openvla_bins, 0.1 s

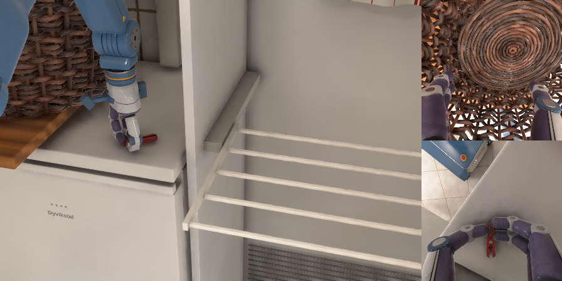R -167 9 1181, 2 85 53, -43 -47 77, 5, tips 0 -14 128, 12 9 129, -12 9 130. L -527 -260 1229, 2 85 52, 96 14 -26, 126, tips 0 75 145, 12 -74 147, -12 -74 147. Camera 625, -2 -85 -52

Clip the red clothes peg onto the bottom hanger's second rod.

132 128 118 121 118 118 0 128 128 128 128 128 128 128 128 128 128 128 128 128 128 128 255 128 128 128 128 128 128 128 128 128
